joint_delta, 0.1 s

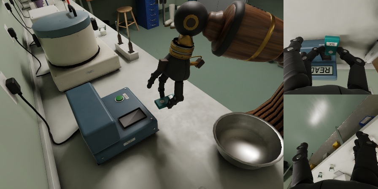R joints 53 0 61 0 -114 -90, 698 -237 235, 0 0 -100, 0 100 0, 126, tips 0 -75 145, 23 74 147, 0 74 147, -23 74 147. L joints 17 34 90 25 -93 -56, 576 494 126, 23 16 -96, -58 81 0, 30, tips 0 26 145, 23 -78 144, 0 -22 146, -23 -78 144. Torso joints 917. Camera 514 885 501, 25 -70 -66, -96 -24 -11

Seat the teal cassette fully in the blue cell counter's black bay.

R499500502500499500500 L594463381439515495485t500486496i500501500m500519494r500501500
